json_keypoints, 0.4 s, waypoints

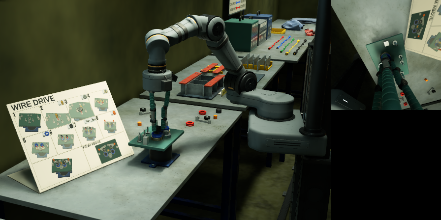R 481 222 145, 0 -1 -100, 98 22 0, 27. Base. Camera 181 1736 699, 17 -94 -31, -98 -18 1
{"arm": {"points": [480.5, 222.1, 265.0, 457.8, 216.3, 145.0, 503.5, 226.7, 145.0]}, "base": [0.0, 0.0, 0.000]}

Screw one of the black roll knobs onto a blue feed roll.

{"arm": {"points": [481.1, 222.9, 261.3, 460.6, 217.3, 141.4, 501.2, 226.5, 141.2]}, "base": [0.0, -0.1, 0.000]}
